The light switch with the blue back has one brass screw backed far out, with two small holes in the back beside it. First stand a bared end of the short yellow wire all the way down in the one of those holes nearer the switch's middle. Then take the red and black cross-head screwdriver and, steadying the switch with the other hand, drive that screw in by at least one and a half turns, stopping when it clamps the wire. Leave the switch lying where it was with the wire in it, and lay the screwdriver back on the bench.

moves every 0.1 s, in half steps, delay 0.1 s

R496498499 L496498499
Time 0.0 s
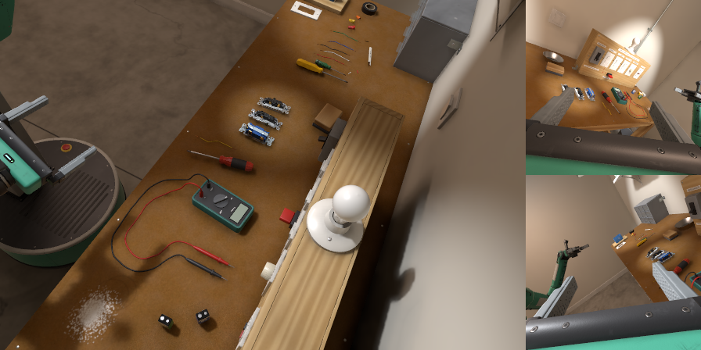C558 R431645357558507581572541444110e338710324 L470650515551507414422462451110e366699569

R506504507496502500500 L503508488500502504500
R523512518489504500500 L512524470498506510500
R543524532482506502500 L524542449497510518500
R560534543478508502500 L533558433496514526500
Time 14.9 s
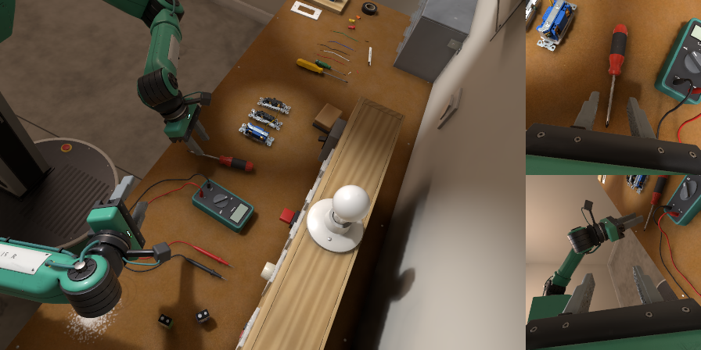C558 R460668338509534594531588465056e368671311 L488710399548587490479500402041e449680495

hold
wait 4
R498496506 L499498504
L500498504
hold
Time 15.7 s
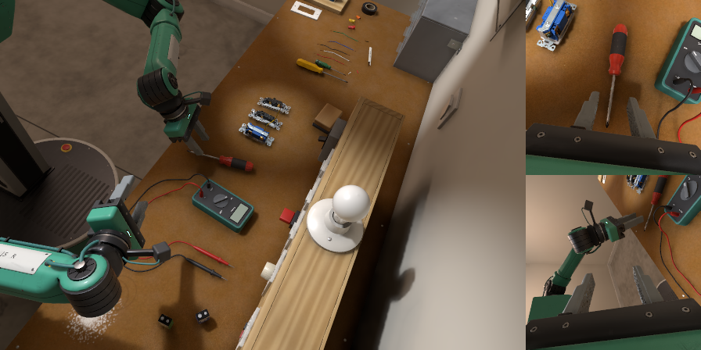C558 R461668338509534594531588465056e368671311 L488710399548587490479500402041e449680495

hold
hold
L514526497499498497485
L530552495499498497481
L532556495500498500500
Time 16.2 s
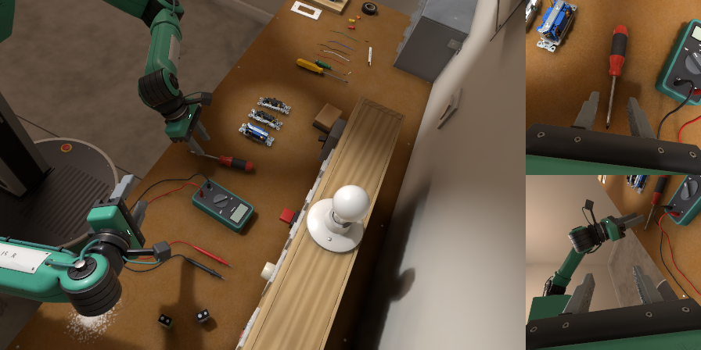C558 R460668338509534594531588465056e368671311 L489712399549587490479500402035e448681495

L525540497
L513524499
L504510501
hold
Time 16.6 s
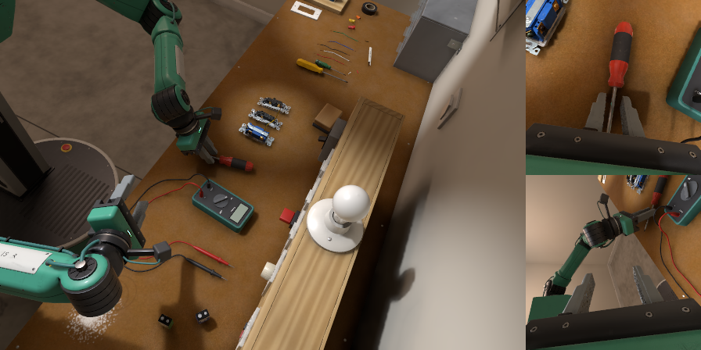C558 R461668338509534594531588465056e368671311 L495722398549587490480500402022e447683493

hold
L499498502500500500478
hold
hold
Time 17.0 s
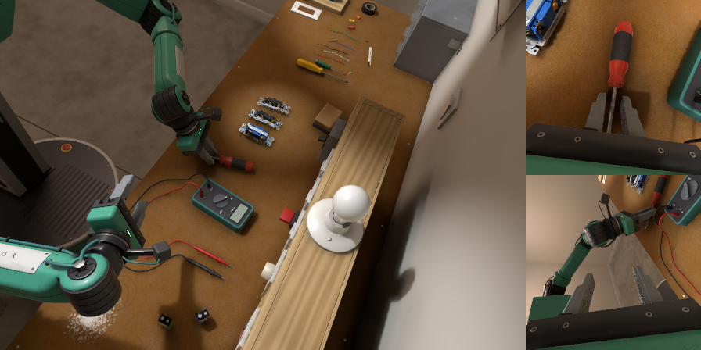C558 R460668338509534594531588465056e368671311 L495722398549587490480500402018e447684493

hold
hold
hold
L497474501
L497448501
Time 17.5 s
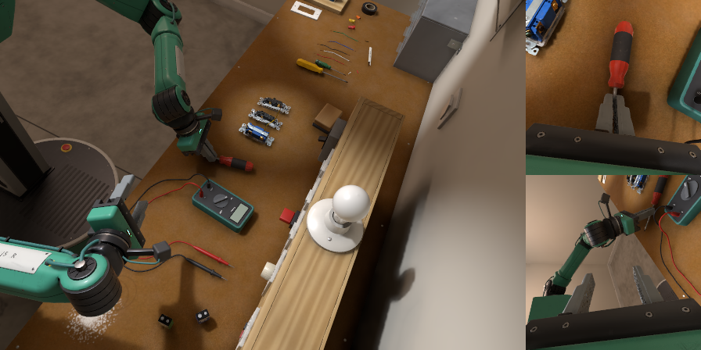C558 R461668338509534594531588465056e368671311 L495722398549587490480500402004e447684493

L495434502499506497500
L490436505500514496500
R497498503 L486448507499520491500
L484460509498526488500
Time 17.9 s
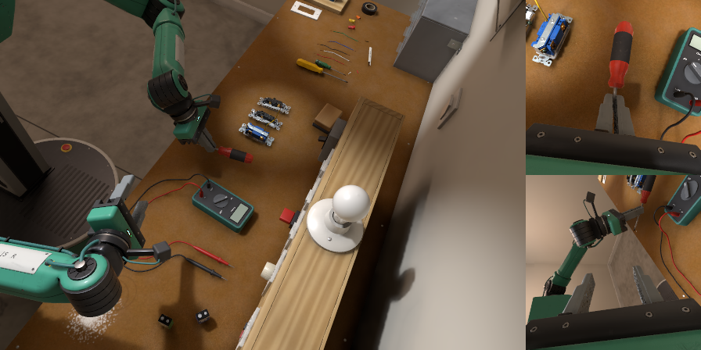C558 R461668338509534594531589465056e368671311 L494709398550586487473501404004e449679495

L481474510498530488500
L479480509498532488500
L477484508498534488500
L477484510496534488500
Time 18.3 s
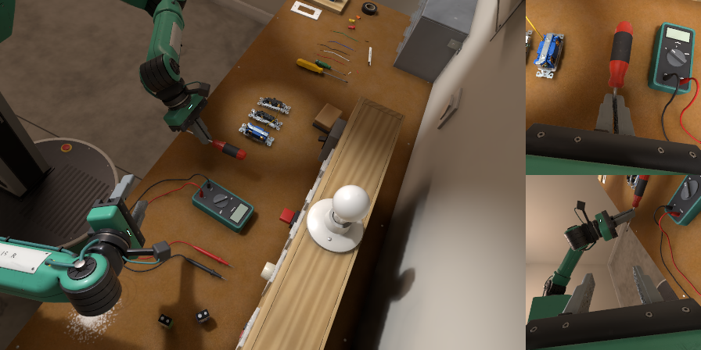C558 R460668338509534594531589465056e368671311 L490704400553581474453503412004e450677504

L477484510497534486500
L477486510497534486500
L475486509498534488500e495484545
L475486509498534488500
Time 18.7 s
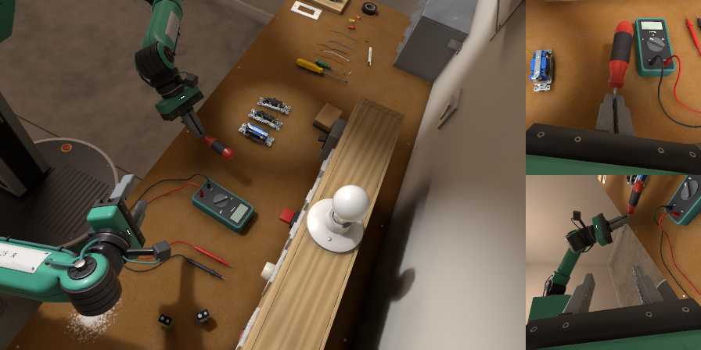C558 R460668338509534594531588465056e368671311 L485702402552575459433507426004e449676514

L475484509497534486500
R498500506 L474486511497534486500
R497502523 L474484511498534488500
R499508545 L474484511498534488500
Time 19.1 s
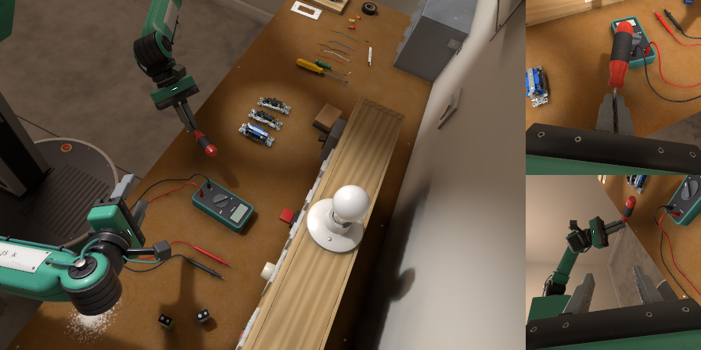C558 R461668339509534594531588465056e368671311 L480699404547569446417514445004e447672524

R503516568 L474486511497534486500
R505522586 L474486511497534486500
R504524594 L472486511496534488500
R504526594 L472484511496534488500
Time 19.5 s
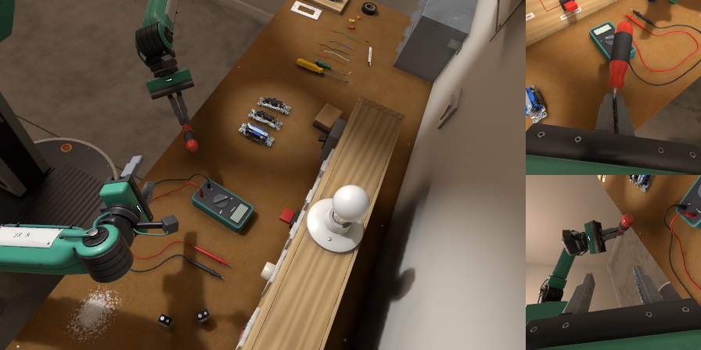C558 R462672354509534594531588465056e368676314 L475696406539564434408522467004e445669534

R505526590 L472486511499534487500
R504526588 L472486511499534487500e496470526
R503524574 L477488508497528490500e497472523
R502518555 L483490506498522493500
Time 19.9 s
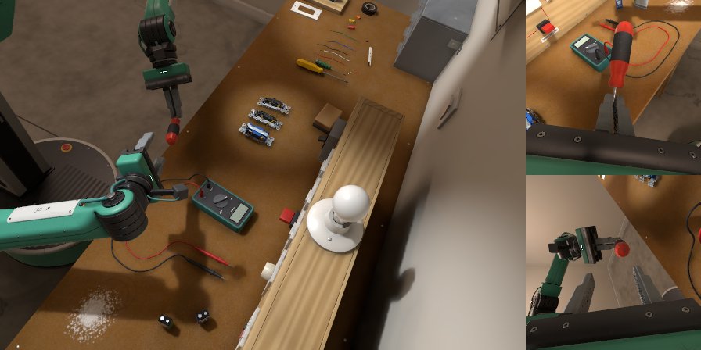C558 R464678373508534594531588465056e369683320 L469693409527560425405530490004e443664541

R499508530 L488492502
L494496500
R496498499
hold
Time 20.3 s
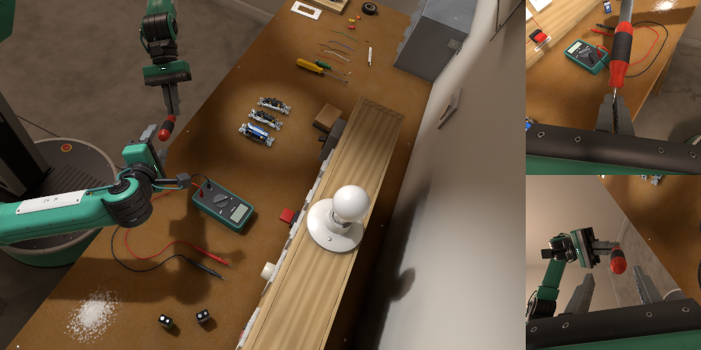C558 R464680379509534594531588465056e370686323 L468693409523560423405532497004e443661543

L498498499498500499500
hold
R496498499
R497498497
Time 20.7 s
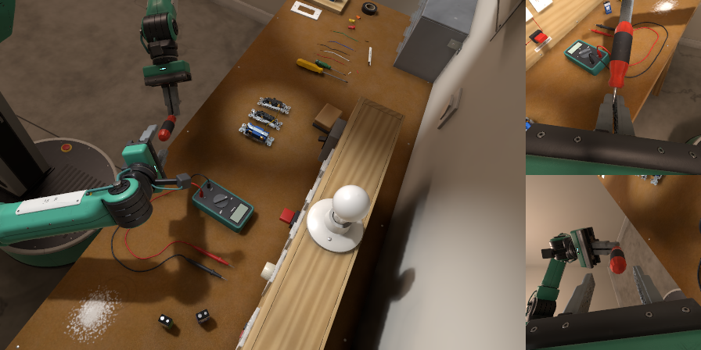C558 R464680379509534594531588465056e370686323 L468693409523559423405532497004e442661544

L496498500
hold
hold
hold
R503514525500500500496
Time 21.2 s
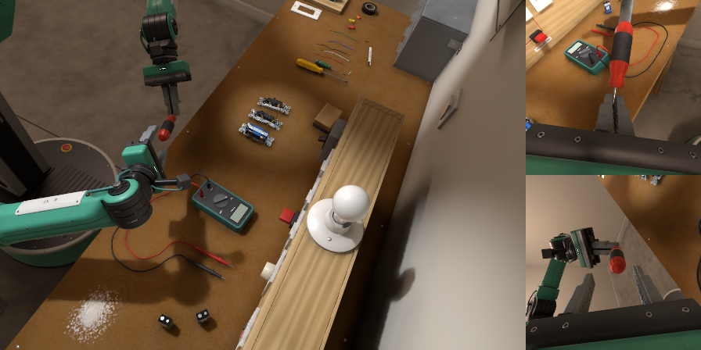C558 R464680378509534594531588465056e370686323 L468693409523559423405532497004e442661544

R508528550500500500489
R508530561
R505522558501500498493
R501520556e510518534
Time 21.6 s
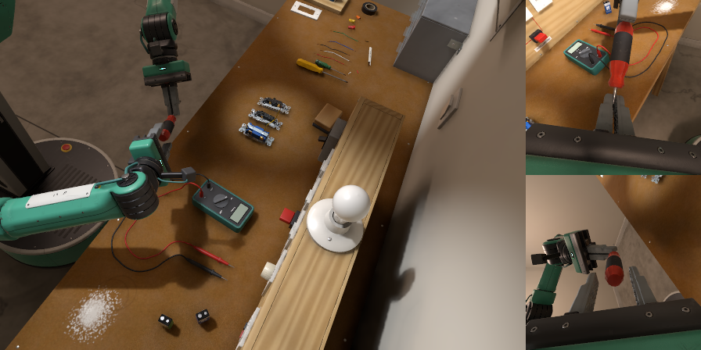C558 R466685387509534594531589465045e371688327 L468693409523559423405532497004e442661544

R500518549e509516532 L496496499
R498508532e507508520
R497502512
R497498501500502500500
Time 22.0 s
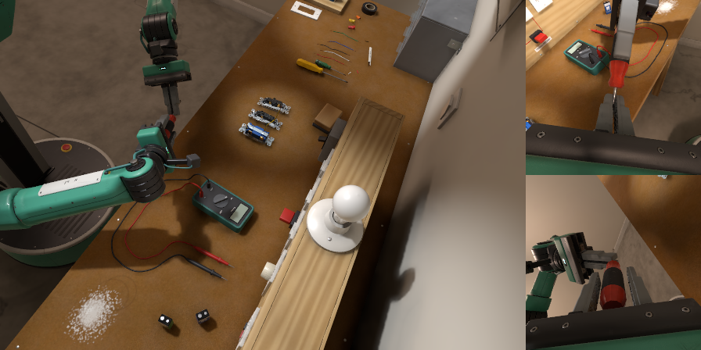C558 R467689397508534594531588465038e373691332 L468693409523559423405532497004e442661544

R496498499500502500462
hold
hold
hold
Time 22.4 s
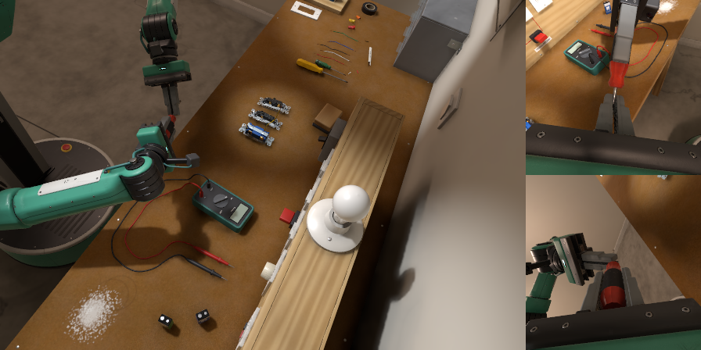C558 R467689397509534594531588465025e372691332 L468693409523559423405532497004e442661544

hold
hold
L496498499500500500526
hold
hold
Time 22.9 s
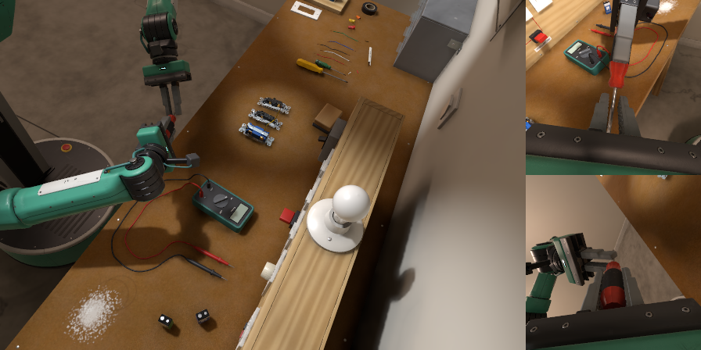C558 R467689397509534594531588465025e372691332 L468693409523559423405532497025e442661544

hold
L494490509
L489476528
R497492486499500497500 L492468542500496500500
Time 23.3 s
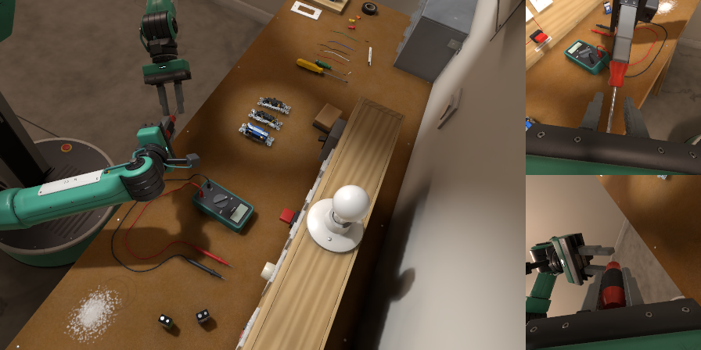C558 R467689397509534594531588465025e372691332 L467691411523559423405532497030e442660544

R494484465497502492500 L503468546500490504500
R490476438497504486500 L519478538502480507500
R480470415497506480500 L536494523501472509500
R469466404496506477500 L546506514501468513500
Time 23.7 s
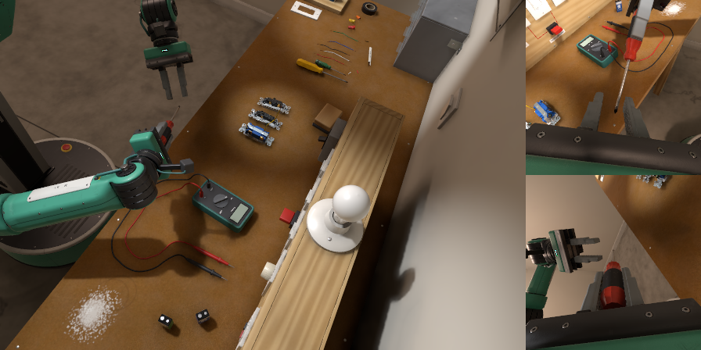C558 R466685388514535593536585462025e370690328 L470686420529560426405529487030e438656551

R458464404492506477500 L554510511501466513500
R450464409492506477500 L554510511501464513500
R443464411492506477500e436502449 L551510512501464513500
R441466410492506477500 L553508512502464512503e515506478
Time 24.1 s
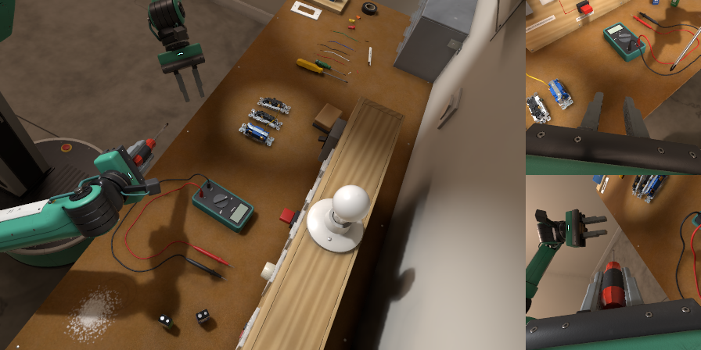C558 R457678368525537590548576456025e358690316 L482689422539565435409519464030e440659549

R443466411492506477500 L553510512502464512500
R443466411494506478500 L553510512502464512503
R443466411494506478500 L551510512499464513500
R443466411492508477500 L552510514499464513504
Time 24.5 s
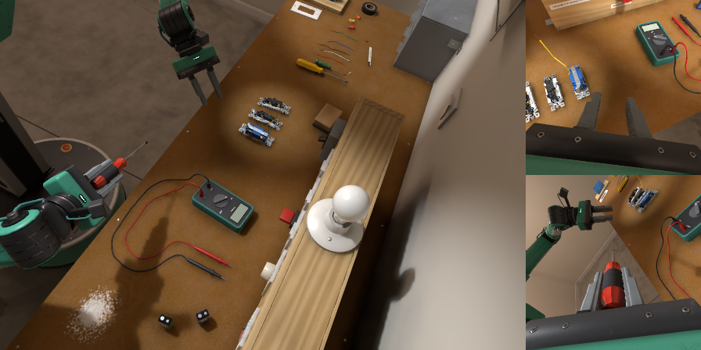C558 R445671349535538586557564448025e343689306 L493692425549569447420511441035e442660544

R444466413492506477500 L549512513501466513500
R449470422493506480500 L551512514502466512503
R458474436496504483500 L551516512502464512500
R473482459492498477500e480502496 L551528507502466512500
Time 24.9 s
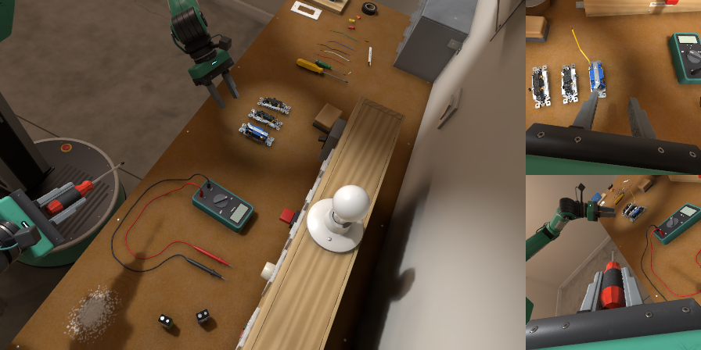C558 R434665331545536581563551442025e328687298 L505695427554574460437504423042e445662537

R488492482482488465500 L549542502502468512500
R498498499475480456500 L544552498501474509500
R499498504473478453500 L533554494500480506500
R497498503478484463500 L519540495501488503500
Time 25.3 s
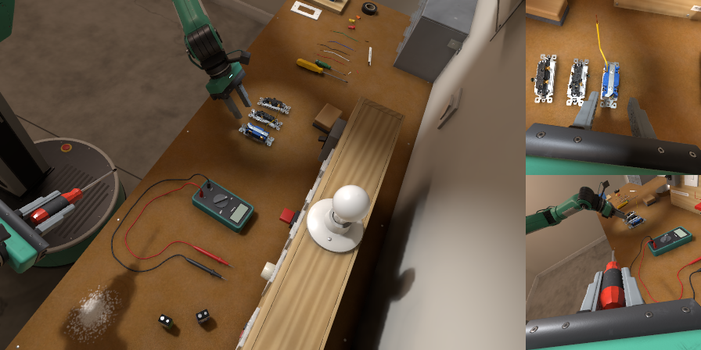C558 R431664327547536581579524444025e325688299 L515704427554579472454500411042e448666528

R497496503490492481500 L505516498
R497496501498498495500 L499500502500498500500
hold
hold
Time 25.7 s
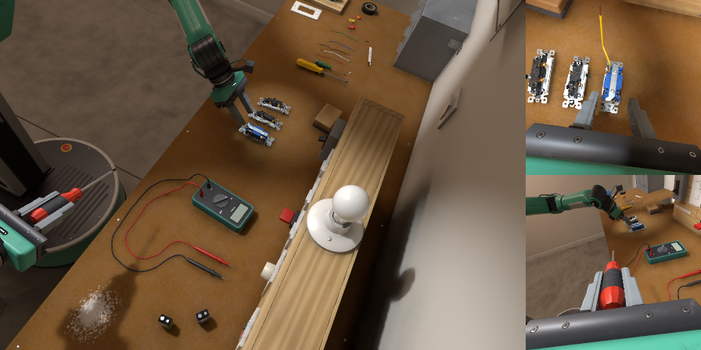C558 R431663327547536581584509447025e326689299 L517708426555580475458500409042e449668524

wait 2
R499498504
hold
R499498504
hold
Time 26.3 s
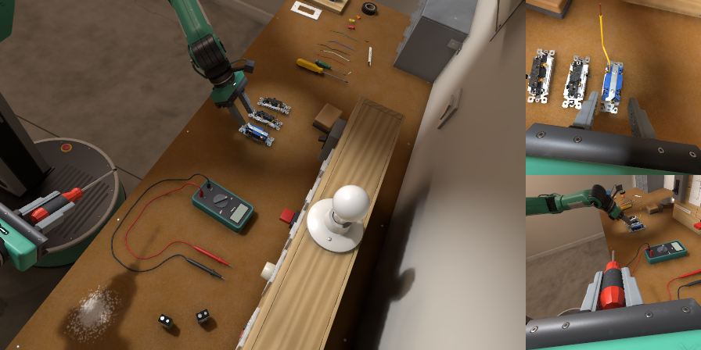C558 R431664328547536581584510447025e326689299 L517708426555580475458500409042e449668524

hold
L516522493
L531546486
L534552484e506514464
L528538489
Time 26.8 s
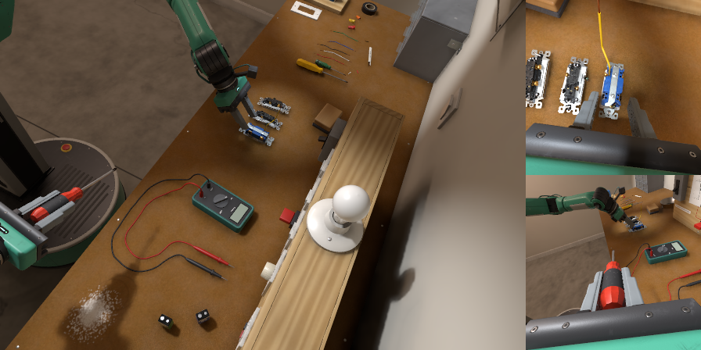C558 R431664328547536581584510446025e326689299 L520713424554580475458500409042e449670521

L515520495
L504506500
hold
hold
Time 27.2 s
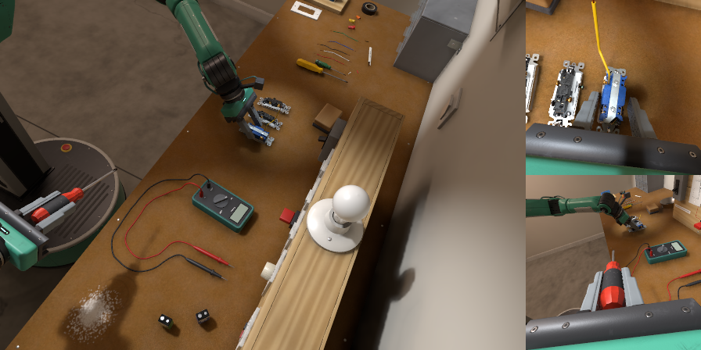C558 R432664328547536581584510447025e326689299 L525719423554580475458500409042e450671518

L497500501500500500460
L497500501500500500460
L497498501500500500467
hold
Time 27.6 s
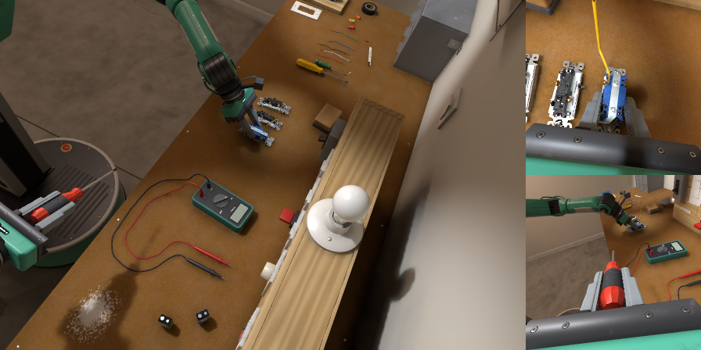C558 R431664328547536581584510446025e326689299 L525719423555580475458500409032e450672518

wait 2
L497484501
L497466501
L496448499499500502500
L489440496500500504500
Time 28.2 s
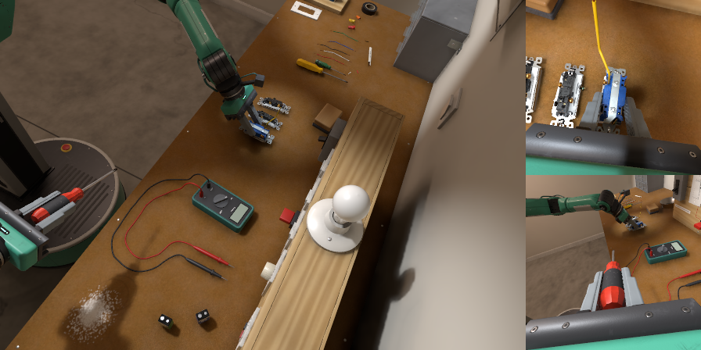C558 R432664328547536581584510447025e326689299 L524715422554580475458500409032e450670518

L477444487500502511500
L464452477501506520500
L449460467502508529500
L440462461500510532500
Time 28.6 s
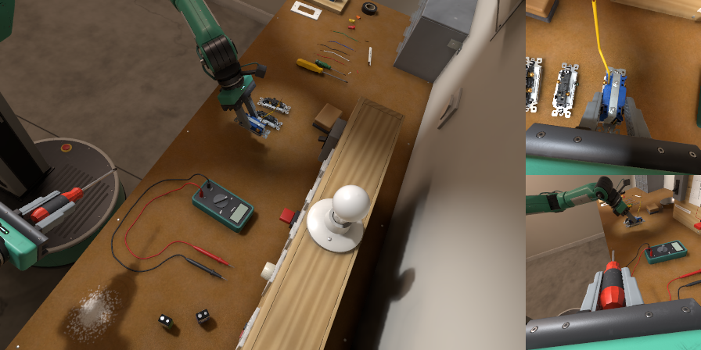C558 R431664328547536581584510447025e326689299 L519704419545586474456496410032e452666516

L436468460500510532500
L436468460501510535500
L436470460501510535500
L434472459501510535500
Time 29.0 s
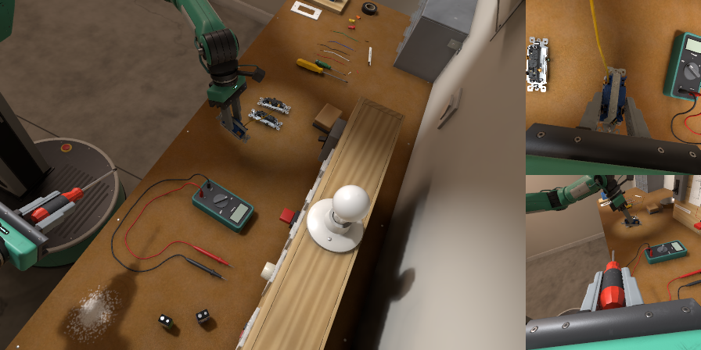C558 R431664328547536581584510447025e326689299 L506697410520594472451485414032e455663509

L432478460501508535500
L434478459501508535500
L433480458501510535500
L431482458502510533500
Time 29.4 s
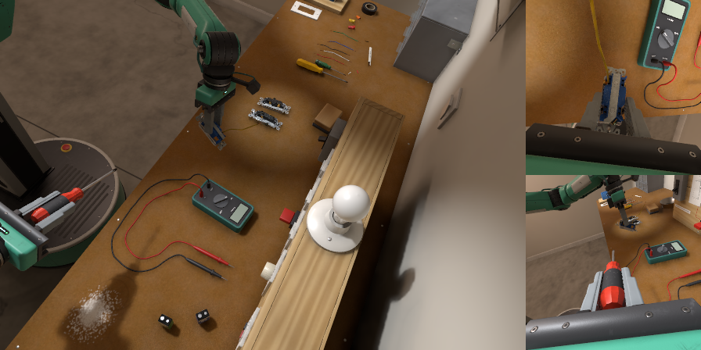C558 R431664328547536581584510446025e326689299 L492693401494596473451474417032e456661499

L431484458500510532500
L432486460500510532500
L442488466502508529500
L458490477498512521500
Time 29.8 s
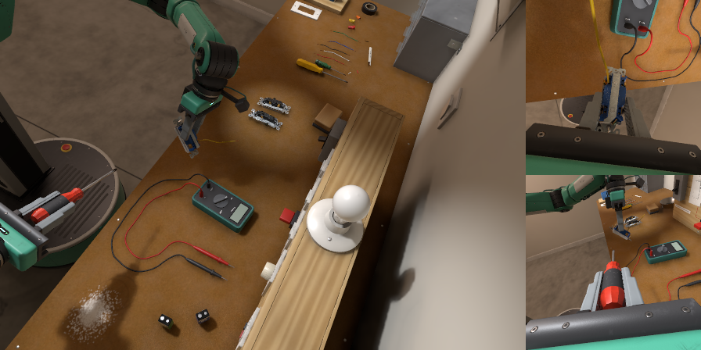C558 R431664328547536581584510446025e326689299 L478690392469592476453463420032e456662489

L477494489484542502500
L492498499467576485500
L499498504460592476500
L499498504458594475500
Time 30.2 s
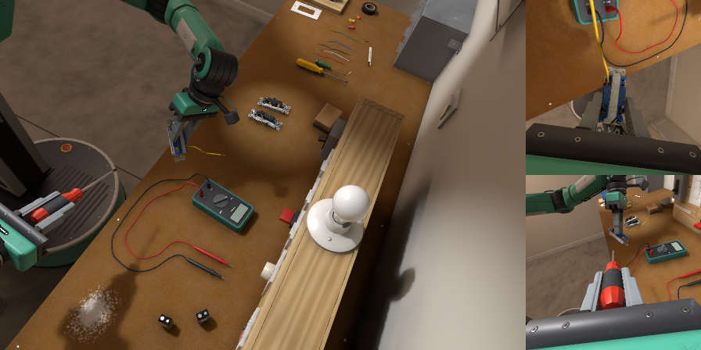C558 R431664328547536581584510447025e326689299 L474690390462589476426455450032e455663484

L499498502458594475500
L499498502458596475500
L499496504459596473500
R500496504 L497496503461596474500
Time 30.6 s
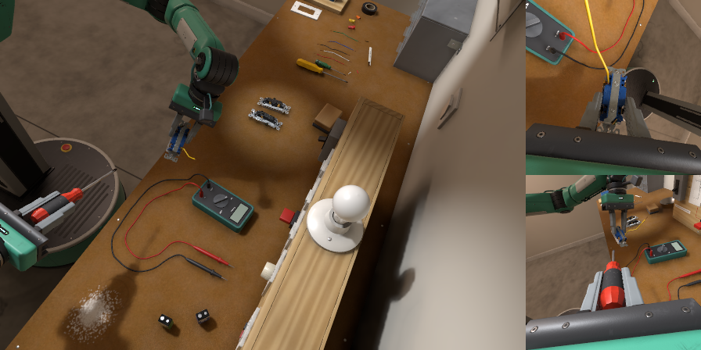C558 R431664328547536581584510446025e326689299 L474690390462589476408467523032e455663484

R504486512495500502500 L499498504458596475500
R510482523492500503500 L499498502460596476500
R522494543492500503500 L499498504460596476500
R531516564 L497496501458596475500
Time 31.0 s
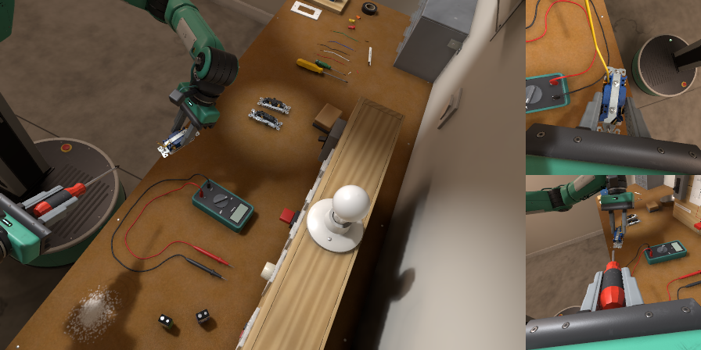C558 R433662331547539579584509446025e328687299 L474690390462590476444498583032e455662484

R538528573 L499498504458596475500
R539532576 L499498504460594476500
R539534576e540526535 L499498504460596476500e497506490
R537532570e540526535 L497496501462590476500
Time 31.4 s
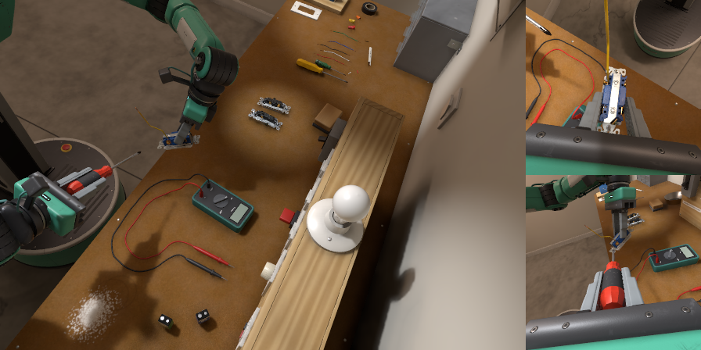C558 R443669347546540579584509446025e337692305 L474690390462589476522534592032e455663484

R533528563 L497498501475556486500
R526524553 L499496502491522494500
R519516540
R511510526
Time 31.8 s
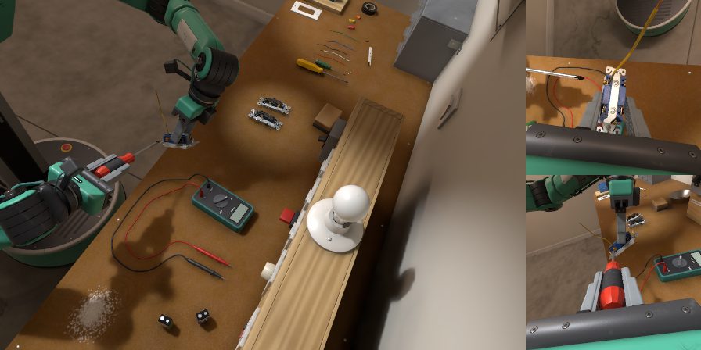C558 R449675358546540579584509446025e341695309 L474690390462589477546541579032e455663484

R505504515
L497498503498500499500
hold
hold
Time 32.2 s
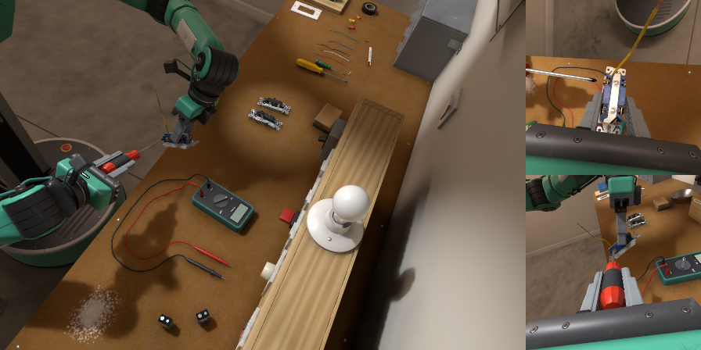C558 R451676360546540579584509446025e343696311 L474690390462589476546541579032e455663484

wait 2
R500504500
R500510500496498494500
R497508501482484469500
R497502503468470444500
